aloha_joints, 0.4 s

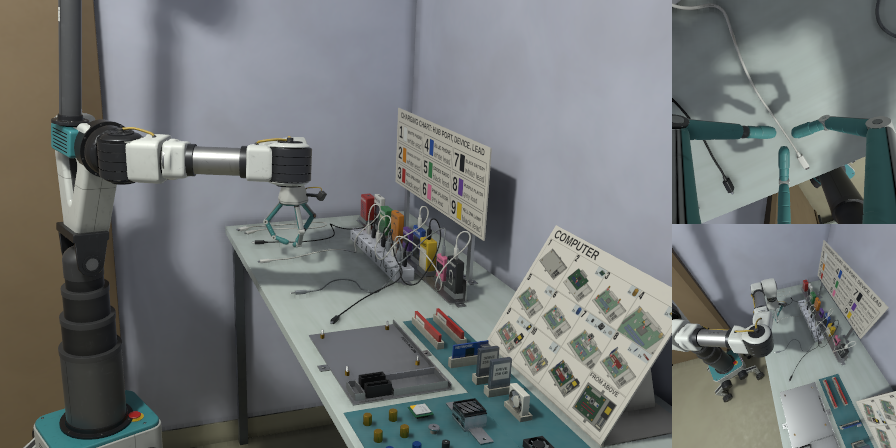R joints 95 45 -100 115 86 -82 -123, 551 -160 26, -1 0 -100, -97 -23 1, 23, tips 0 -18 167, 15 9 168, -16 9 168. Torso joints 290. Base. Camera -624 -1906 796, 58 76 -31, 80 -60 1
[1.661, 0.792, -1.737, 2.013, 1.507, -1.425, -2.144, 0.13, 0.000, -0.018, 0.167, 0.015, 0.009, 0.168, -0.016, 0.009, 0.168, 0.290, 0.000, 0.000, 0.000]

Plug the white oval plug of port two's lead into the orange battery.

[1.626, 0.801, -1.756, 2.144, 1.444, -1.413, -2.014, 0.13, 0.000, -0.018, 0.168, 0.015, 0.009, 0.168, -0.016, 0.009, 0.168, 0.290, 0.000, 0.000, 0.000]
